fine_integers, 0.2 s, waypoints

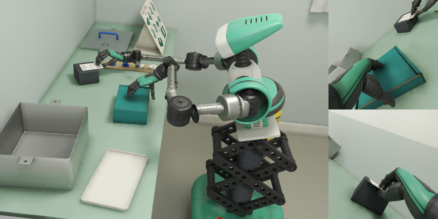R 811 -288 898, 74 42 -53, 46 26 85, 4, tips 15 38 125, 21 57 126, 4 57 127, -13 57 121, -27 58 110. L 545 -6 897, 13 1 -99, -99 -7 -13, 96, tips 15 11 123, 21 -104 124, 4 -105 125, -13 -106 121, -28 -103 103. Base. Camera 385 1575 1814, 2 -85 -53, -99 -7 7
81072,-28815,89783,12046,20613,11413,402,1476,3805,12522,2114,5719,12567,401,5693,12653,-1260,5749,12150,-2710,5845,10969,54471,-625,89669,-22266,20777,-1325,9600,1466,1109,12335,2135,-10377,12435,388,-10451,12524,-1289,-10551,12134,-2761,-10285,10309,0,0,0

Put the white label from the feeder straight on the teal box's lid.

81165,-28789,89629,12045,20625,11387,0,1480,4305,12449,2110,5292,12551,400,5496,12503,-1260,5150,12150,-2710,5242,10911,54365,-627,89130,-22397,20910,-1079,8527,1481,1141,12335,2146,-10469,12468,413,-9461,12705,-1284,-10531,12139,-2771,-10216,10363,-1,-2,-1
